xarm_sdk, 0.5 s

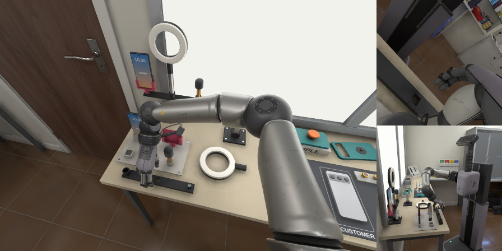R 395 53 850, 0 0 -100, -92 40 0, 52, tips 13 7 104, 20 72 105, 6 72 105, -9 34 55. Base. Head -10 48. Camera 129 -15 1360, 66 -12 -74, -17 -98 0
arm.set_servo_cartesian([394.5, 52.6, 850.2, 179.8, -0.1, -113.3])
arm.set_gripper_position(549)
arm.move_thumb(12.5, 7.0, 104.3)
arm.move_index(20.3, 71.8, 105.3)
arm.move_middle(5.5, 71.6, 104.9)
arm.move_ring(-8.6, 33.7, 55.3)
base.move(0.0, 0.0, 0.0)
head.move(-10.0, 48.0)

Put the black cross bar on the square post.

arm.set_servo_cartesian([394.2, 52.0, 821.9, 180.3, 0.0, -112.9])
arm.set_gripper_position(432)
arm.move_thumb(12.5, 13.0, 104.3)
arm.move_index(20.3, 66.8, 105.3)
arm.move_middle(5.5, 66.6, 104.9)
arm.move_ring(-8.6, 33.6, 54.9)
base.move(0.0, 0.1, 0.0)
head.move(-9.9, 47.9)
